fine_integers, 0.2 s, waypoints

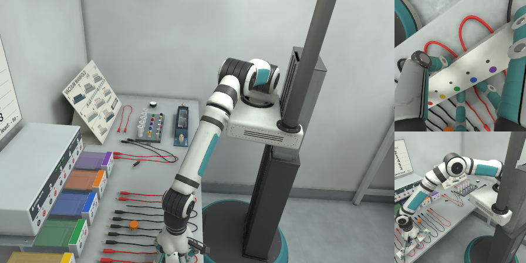R 249 633 15, 0 0 -100, 95 31 0, 59, tips 0 -37 146, 108 -35 133, 21 31 146, -21 31 146, -106 -35 135. Base. Camera 143 1178 843, 12 -84 -53, -98 -19 9
24850,63259,1468,-18425,-25438,-17,5875,0,-3734,14631,10779,-3482,13338,2077,3108,14633,-2080,3108,14634,-10593,-3454,13527,0,0,0

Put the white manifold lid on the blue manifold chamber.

26319,55993,4313,-21885,-22550,15,4426,0,-1636,13788,10012,-3248,14013,1384,1396,14037,-1458,1413,14034,-9947,-3275,14029,12,-9,0
